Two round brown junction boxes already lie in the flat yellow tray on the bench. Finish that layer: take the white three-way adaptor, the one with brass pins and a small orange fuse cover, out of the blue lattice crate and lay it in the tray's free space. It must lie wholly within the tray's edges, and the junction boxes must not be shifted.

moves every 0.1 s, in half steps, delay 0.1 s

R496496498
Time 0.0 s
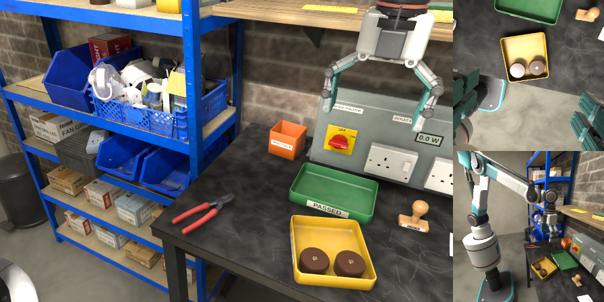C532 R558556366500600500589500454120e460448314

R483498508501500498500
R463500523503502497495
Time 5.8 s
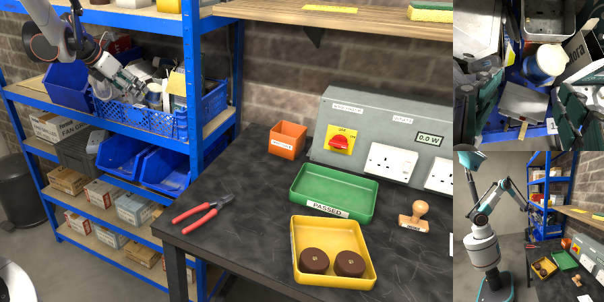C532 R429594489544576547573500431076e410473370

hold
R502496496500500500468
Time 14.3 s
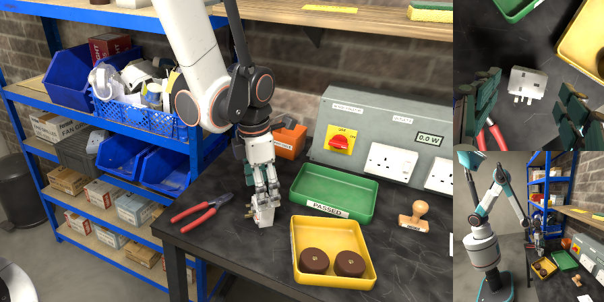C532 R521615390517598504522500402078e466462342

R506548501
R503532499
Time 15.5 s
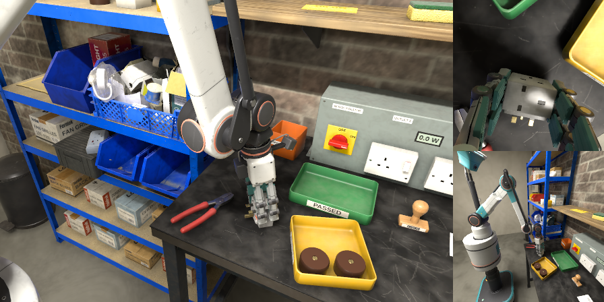C532 R523626391517599504522500403055e473472348

R499472497
R499458497
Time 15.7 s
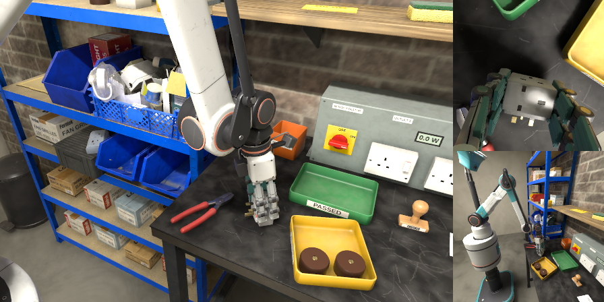C532 R523624391517599503522500403055e472471348

R498450499
R498452499
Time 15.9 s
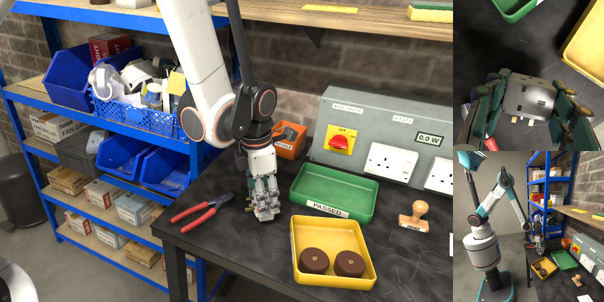C532 R523619391517599503522500403055e470468345

R498462499
R501478498
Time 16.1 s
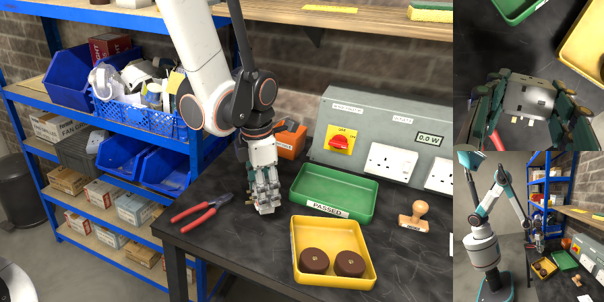C532 R522614391517599503522500403055e468464343

hold
R498496499
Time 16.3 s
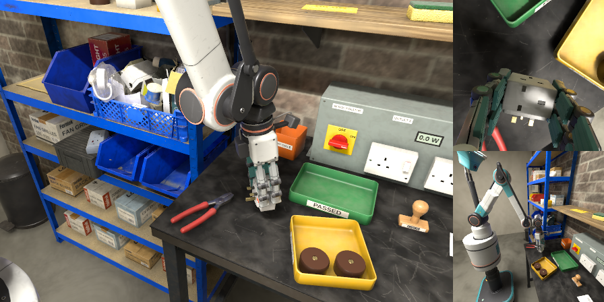C532 R523613391517599504522500403055e466463342

hold
hold
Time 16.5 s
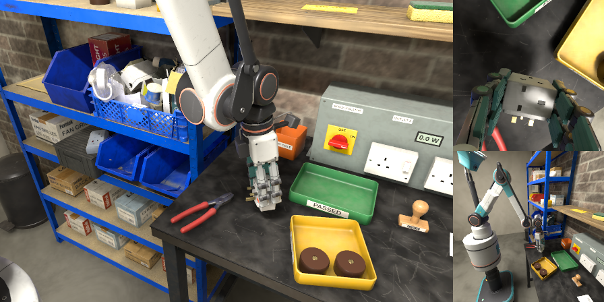C532 R523613391517599504522500403055e466463342

R499498497
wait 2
R499496497
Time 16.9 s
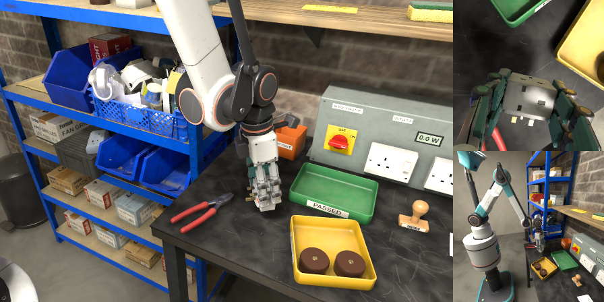C532 R523613391517599504522500403055e466463342

hold
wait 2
R507498494501492498500
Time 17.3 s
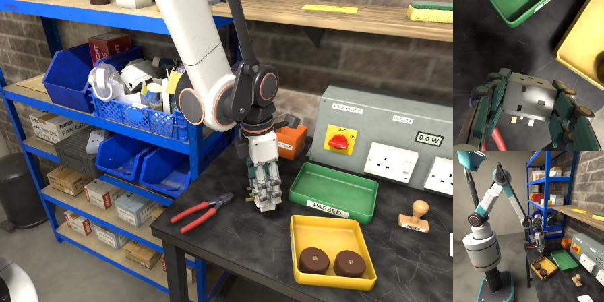C532 R523613391517599504522500403055e466463341

R516496490501482498500
R525494483500474500500
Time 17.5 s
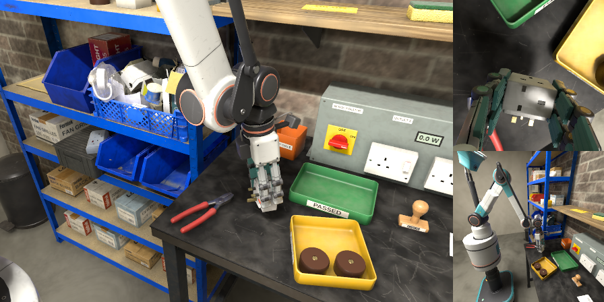C532 R524613390517598505527500404055e467463341

R530494478500468500500
R532494479500466500500
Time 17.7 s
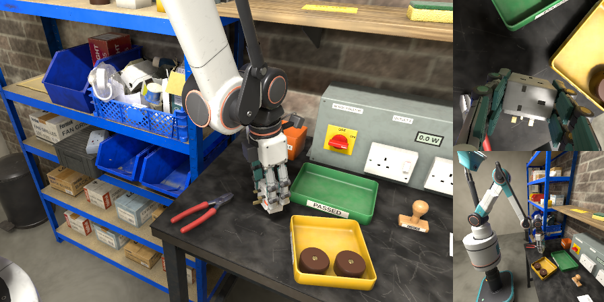C532 R526612389517598506534500406055e468462340

R532494479500466500500
R533494480500466500500
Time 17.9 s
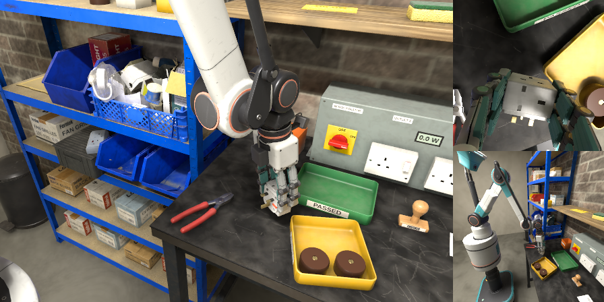C532 R531612386515598509549500413055e470462338

R532494479500466500500
R532494479501466498500
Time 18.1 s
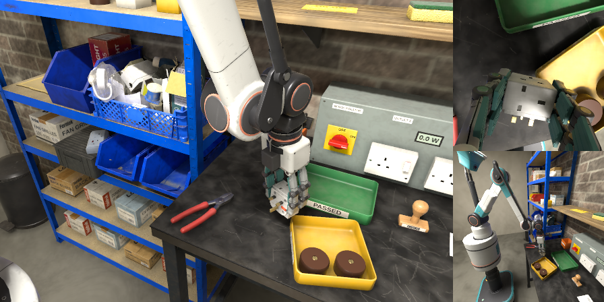C532 R534612384514599511560500420055e472463336

R532494479501466498500
R532494479498466499500
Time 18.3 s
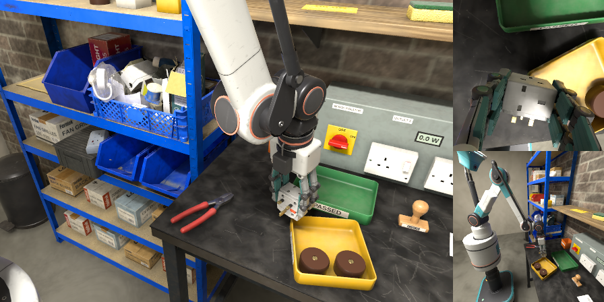C532 R538611382512598513570500429055e474463333

R531494481498466499500
R531494481500466500500
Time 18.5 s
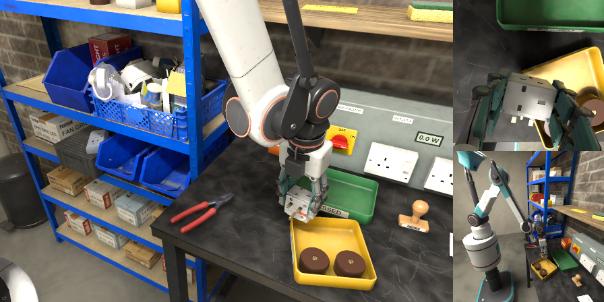C532 R542611380511599514579500439055e476463332

R530494478500466500500
R530494478501466498500
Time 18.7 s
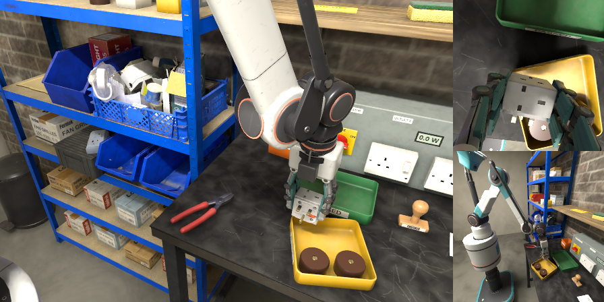C532 R545611378508599515587500450055e478464330

R531494481501466498500
R532494479500466500500
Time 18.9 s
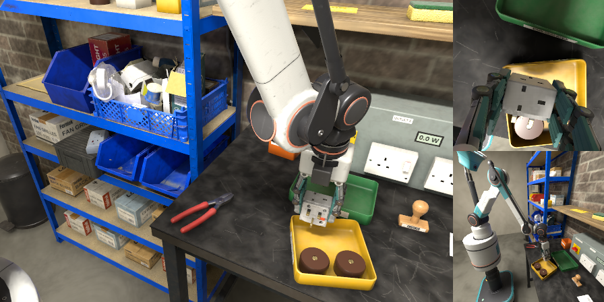C532 R548611376507598516591500459055e480465328

R529494480500466500500
R523494484500472500500
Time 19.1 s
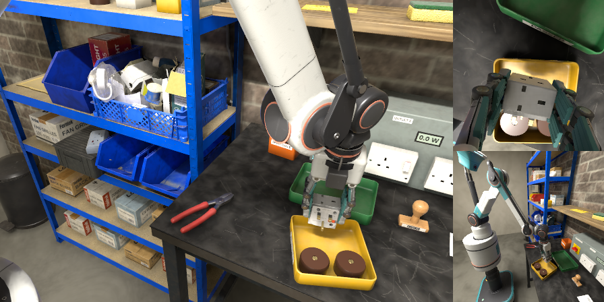C532 R553610373504598517597500475055e482466327

R516496490501482498500
R507496494499492497500
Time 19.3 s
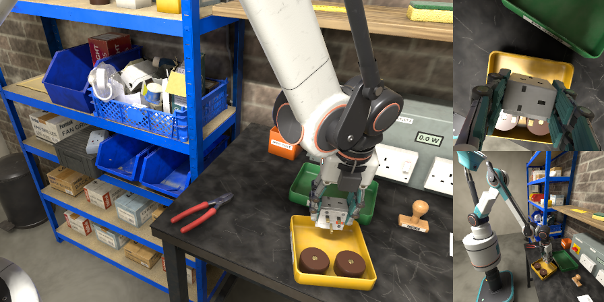C532 R555610372502598518599500485055e484467325

hold
R496496498500498500500
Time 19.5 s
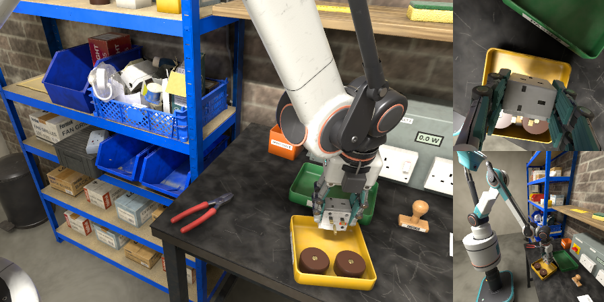C532 R556610371503598517599500487055e484467325

hold
R498496499
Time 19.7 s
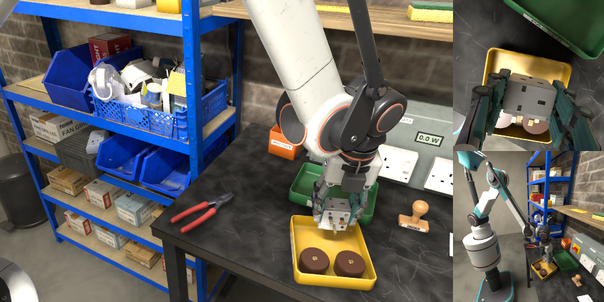C532 R556610371503598517599500488055e484467325

hold
hold
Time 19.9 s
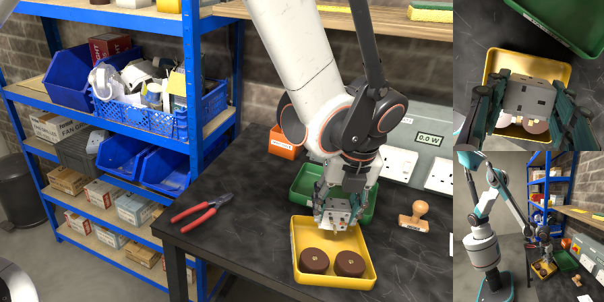C532 R556610371502598517599500488055e484467325

R496496500
R495494502
hold
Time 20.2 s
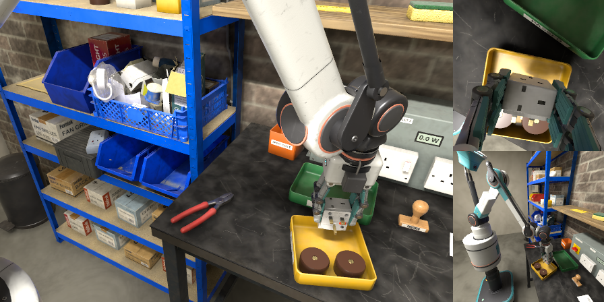C532 R556610371502598517599500488055e484467325

hold
hold
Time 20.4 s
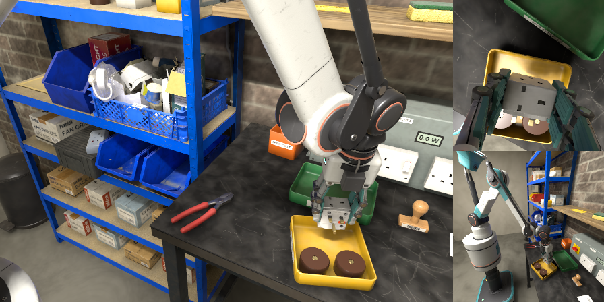C532 R556610372502598517599500488055e484467325

R500512504
R503530512
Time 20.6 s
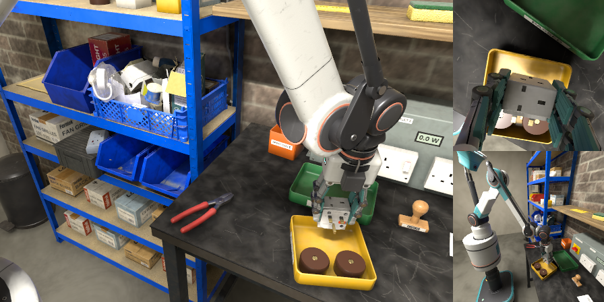C532 R556610372502598517599500487055e484467325

R503542512
R500546504499500502500
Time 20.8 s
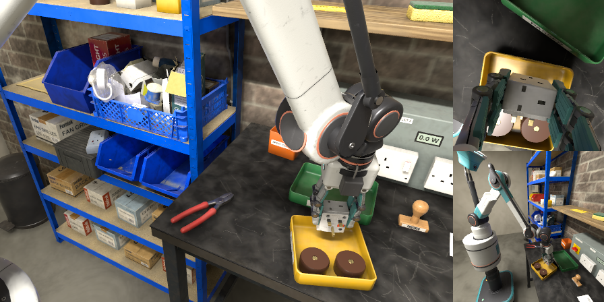C532 R556615374502598517599500487055e486470327

R497540501
R496532498
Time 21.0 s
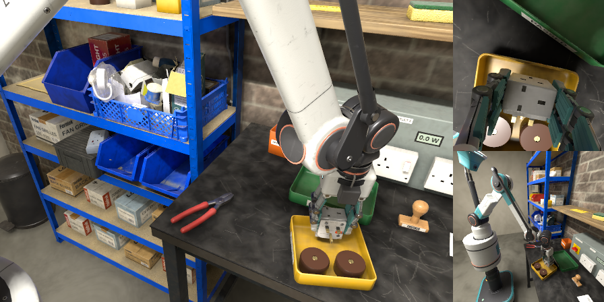C532 R557620374502598517599500487055e489474329

R496520498
R498510499
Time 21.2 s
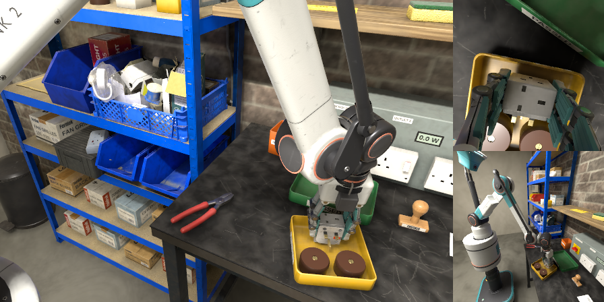C532 R557624374502598517599501487055e491477330

R498504499
hold
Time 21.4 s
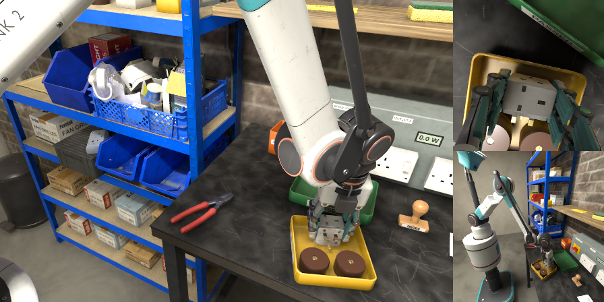C532 R557625374502599517599500487055e492477330

hold
R498502499500500500523
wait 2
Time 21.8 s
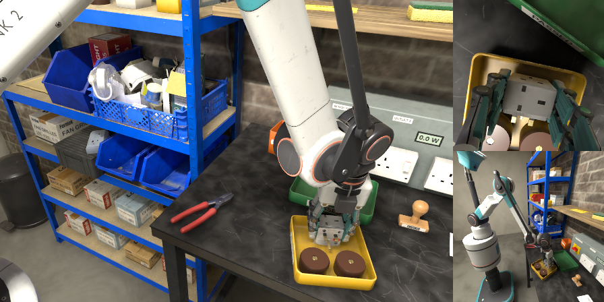C532 R556625374502599517599500488055e492477330

hold
hold
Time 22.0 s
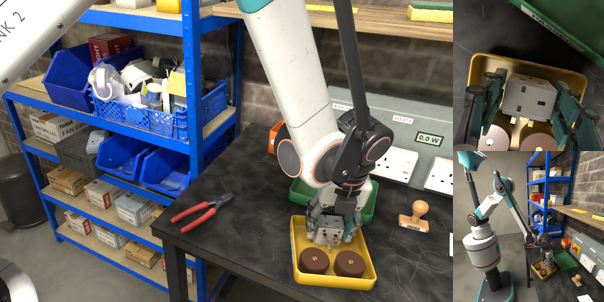C532 R557625374502599517599500487074e492478330

hold
R497486497
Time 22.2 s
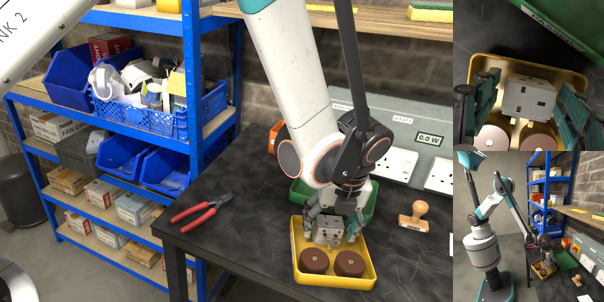C532 R557625374502599517599500487078e492478330

R498468495
R496448485
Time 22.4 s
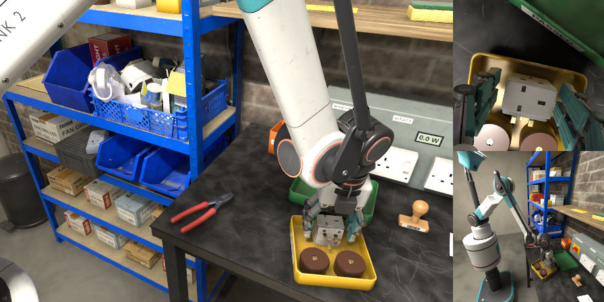C532 R557625374502599517599500488078e492477330

R494432469
R491432447
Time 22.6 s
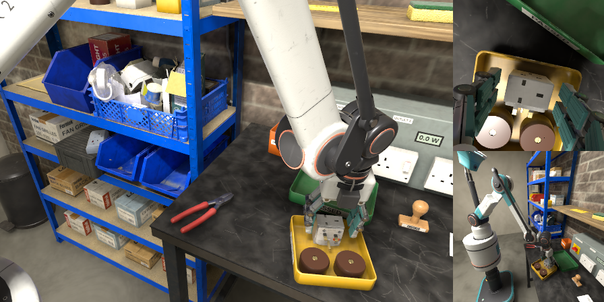C532 R556619372502599517599500488078e489473328

R489446424
R490460421
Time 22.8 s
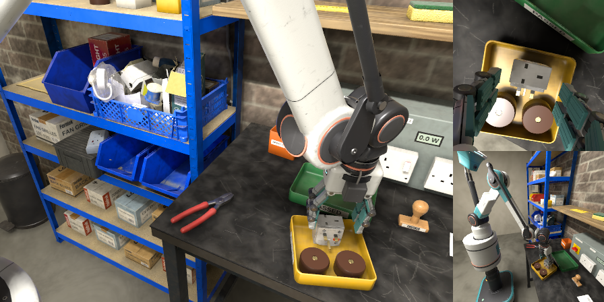C532 R556612367502599517599500488078e485467324

R492470437
R494480460
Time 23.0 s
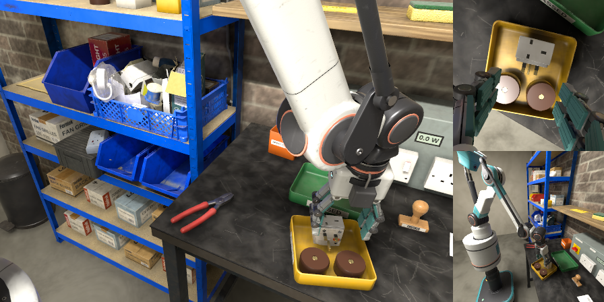C532 R555607358502598517599500487078e483463318

hold
hold
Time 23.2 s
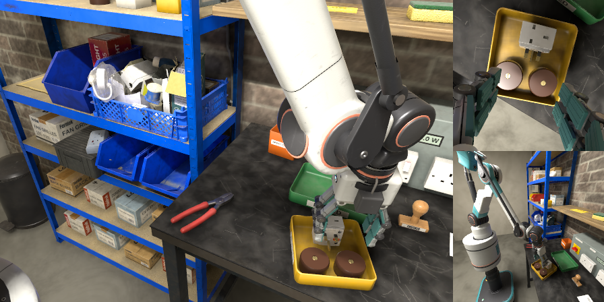C532 R554605353502598517599500487078e481461315

hold
R496498498
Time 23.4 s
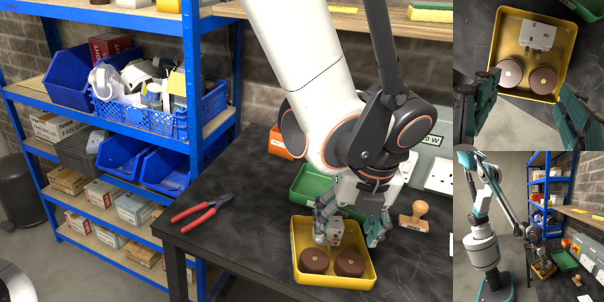C532 R554605353502598517599500488078e481461315

hold
hold
